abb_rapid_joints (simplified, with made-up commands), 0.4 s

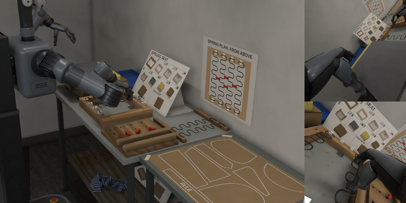R joints 44 56 -68 131 22 -85 88, 499 -91 78, 2 0 -100, 100 -8 2, 71, tips 17 4 124, 28 91 125, 6 91 125, -14 42 56. L joints -5 54 48 117 88 -95 -22, 431 489 277, 16 -7 -98, -86 49 -17, 96, tips 17 13 122, 29 -106 123, 6 -107 125, -18 -107 121. Torso joints 644. Base. Camera -582 -1996 960, 52 77 -38, 83 -56 1
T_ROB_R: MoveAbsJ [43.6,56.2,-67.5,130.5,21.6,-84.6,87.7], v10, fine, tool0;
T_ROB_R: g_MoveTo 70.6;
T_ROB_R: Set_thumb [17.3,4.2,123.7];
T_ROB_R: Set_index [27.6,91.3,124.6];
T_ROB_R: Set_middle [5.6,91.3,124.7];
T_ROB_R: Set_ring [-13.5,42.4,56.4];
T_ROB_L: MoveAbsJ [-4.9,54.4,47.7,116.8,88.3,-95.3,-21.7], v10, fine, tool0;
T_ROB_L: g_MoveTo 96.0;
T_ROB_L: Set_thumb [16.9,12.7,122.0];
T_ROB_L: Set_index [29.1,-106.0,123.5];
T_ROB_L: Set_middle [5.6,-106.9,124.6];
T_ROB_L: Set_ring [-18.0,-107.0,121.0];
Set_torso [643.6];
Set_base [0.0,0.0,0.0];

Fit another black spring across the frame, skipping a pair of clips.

T_ROB_R: MoveAbsJ [46.7,47.9,-70.3,126.9,20.4,-88.9,89.8], v150, fine, tool0;
T_ROB_R: g_MoveTo 55.7;
T_ROB_R: Set_thumb [18.0,14.7,123.8];
T_ROB_R: Set_index [27.7,86.9,124.8];
T_ROB_R: Set_middle [5.6,86.4,124.5];
T_ROB_R: Set_ring [-13.4,42.4,56.3];
T_ROB_L: MoveAbsJ [-4.9,54.3,47.7,116.9,88.3,-95.3,-21.7], v10, fine, tool0;
T_ROB_L: Set_thumb [16.8,12.6,122.0];
Set_base [0.0,-0.1,0.0];
